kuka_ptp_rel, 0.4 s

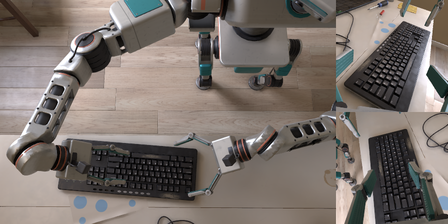R joints 132 63 -67 53 -109 138 -133, 696 -514 145, 7 70 -71, 99 -10 -1, 70. L joints 113 -10 -66 74 -130 51 -12, 700 -333 112, 25 -88 -41, -96 -27 0, 144. Torso joints 53. Camera 749 -370 1047, -24 -1 -97, -1 100 -1

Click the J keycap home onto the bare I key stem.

END
